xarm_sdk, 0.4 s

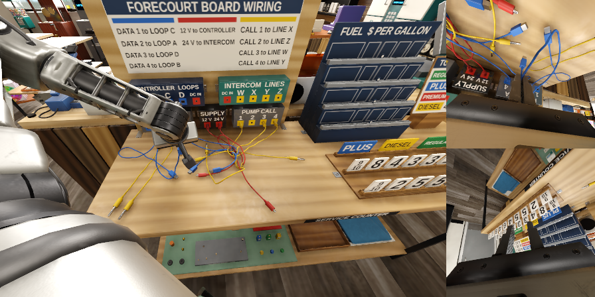R 445 -330 241, 64 0 -77, 0 100 0, 27. L 376 375 124, 40 46 -79, -75 66 0, 2. Base. Head 32 43. Camera 111 43 472, 62 38 -68, 52 -85 0
right.set_servo_cartesian([444.8, -329.9, 241.3, -180.0, 39.8, 179.9])
right.set_gripper_position(212)
left.set_servo_cartesian([375.5, 375.2, 123.6, -179.9, 37.9, -131.1])
left.set_gripper_position(19)
base.move(0.0, 0.0, 0.0)
head.move(31.6, 43.0)

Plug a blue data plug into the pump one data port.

left.set_servo_cartesian([375.5, 375.2, 123.7, -179.9, 37.9, -131.1])
left.set_gripper_position(0)
base.move(0.1, 0.0, 0.0)
head.move(31.4, 43.0)
